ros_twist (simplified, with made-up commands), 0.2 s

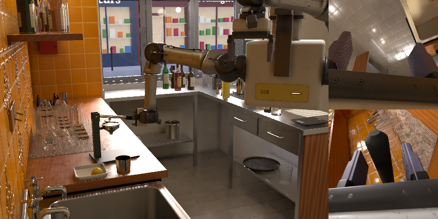R -103 -781 204, -58 -77 -25, 29 8 -95, 58. L 578 -41 603, 0 0 -100, 0 -100 0, 94. Camera 1596 142 684, -89 -39 -22, -40 92 -2

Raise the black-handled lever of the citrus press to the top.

right_twist: {linear: {x: -0.024, y: -0.030, z: -0.010}, angular: {x: 0.00, y: 0.00, z: 0.00}}
right_gripper: {position: 0.032}
left_twist: {linear: {x: 0.000, y: 0.000, z: 0.000}, angular: {x: 0.00, y: 0.00, z: 0.00}}
left_gripper: {position: 0.094}
